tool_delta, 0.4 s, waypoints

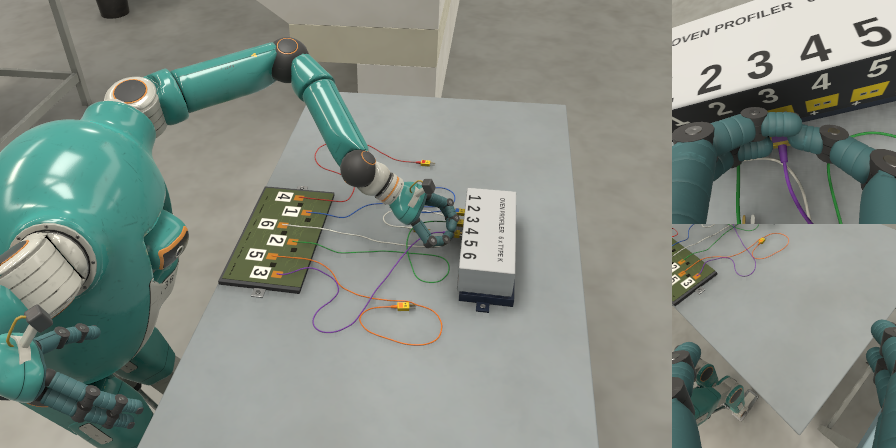R -317 655 536, 64 64 42, 53 3 -85, 126, tips 0 -75 146, 12 74 147, -12 74 147. L 192 876 1040, 79 59 -15, -37 26 -89, 0, tips 0 11 130, 12 3 126, -12 -15 133. Base. Camera 923, -3 63 78, 100 5 0

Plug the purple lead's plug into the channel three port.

R500500500 L501500499501506501509t500506500i500495500m500494500 B500500500
